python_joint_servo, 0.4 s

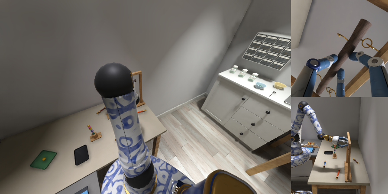R joints 28 16 -25 134 148 49 -157, 473 -367 286, 84 -47 -27, 23 -13 96, 34, tips 0 -14 148, 25 18 147, -25 18 147. Torso joints 536. Base. Camera -17 80 767, 38 -63 -68, -86 -52 0
arm.servo_j([0.492, 0.287, -0.435, 2.335, 2.578, 0.863, -2.738])
arm.gripper.move(0.034)
arm.move_thumb(0.000, -0.014, 0.148)
arm.move_index(0.025, 0.018, 0.147)
arm.move_middle(-0.025, 0.018, 0.147)
torso.move(0.536)
base.move(0.000, 0.000, 0.000)

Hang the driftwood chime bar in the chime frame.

arm.servo_j([0.491, 0.296, -0.435, 2.335, 2.584, 0.871, -2.742])
arm.gripper.move(0.020)
arm.move_thumb(0.000, -0.011, 0.147)
arm.move_index(0.025, 0.015, 0.147)
arm.move_middle(-0.025, 0.015, 0.147)
